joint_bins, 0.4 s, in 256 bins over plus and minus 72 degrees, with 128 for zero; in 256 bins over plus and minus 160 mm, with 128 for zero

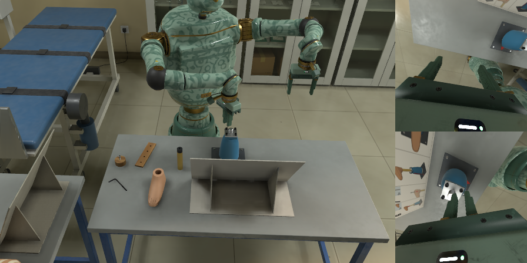R joints 102 20 -97 100 122 -100 11, 463 -40 931, 1 1 -100, -98 -18 -1, 17. L joints 118 44 -97 88 142 -118 58, 541 261 1063, 1 0 -100, -43 -90 0, 85. Torso joints 284. Base. Camera 1544 -666 1868, -71 32 -62, 40 92 1

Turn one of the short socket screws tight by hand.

117 129 141 128 127 114 50 40 128 128 128 128 128 128 128 197 128 128 128 128
